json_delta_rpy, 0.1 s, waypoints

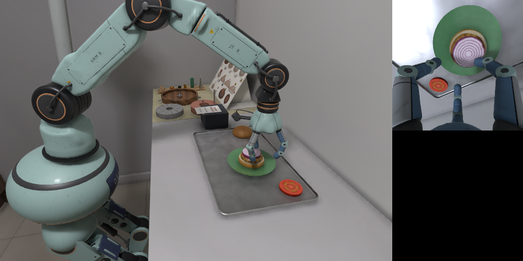R 559 -127 923, 0 0 -100, 87 49 1, 72, tips 0 -44 147, 38 22 147, -38 22 146. Base. Camera 270 -672 1325, 13 87 -47, 99 -16 -4

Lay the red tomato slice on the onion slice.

{"arm": {"position": {"x": 19.7, "y": -42.3, "z": -2.3}, "rotation": {"roll": -0.1, "pitch": -0.1, "yaw": -0.7}, "grip": 0.51, "thumb": {"thumb_x": 0.0, "thumb_y": -0.2, "thumb_z": 0.0}, "index": {"index_x": -0.2, "index_y": -0.3, "index_z": -0.5}, "middle": {"middle_x": -0.1, "middle_y": -0.2, "middle_z": 0.3}}}
